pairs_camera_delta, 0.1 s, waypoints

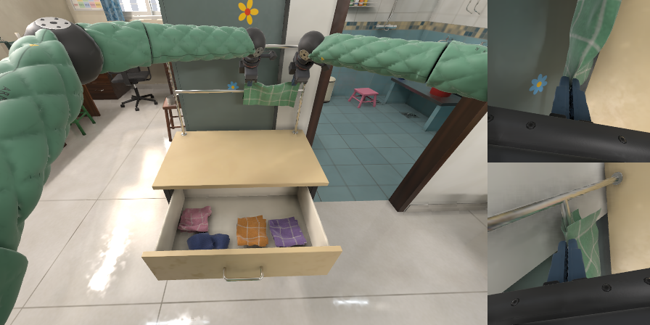R 222 -352 866, -2 17 99, 2 99 -17, 2. L 26 -349 863, -2 24 97, 2 97 -24, 2. Base. Head 0 39. Camera 1362, 0 -77 -64

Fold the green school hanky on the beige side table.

R: position x=+1 y=+0 z=-26 rotation rx=+0.8 ry=+0.4 rz=+0.6 grip=-2 | L: position x=-1 y=+1 z=-27 rotation rx=-2.6 ry=+0.2 rz=-0.2 grip=+3 | base forward=+0 left=+0 turn_left=+0.0
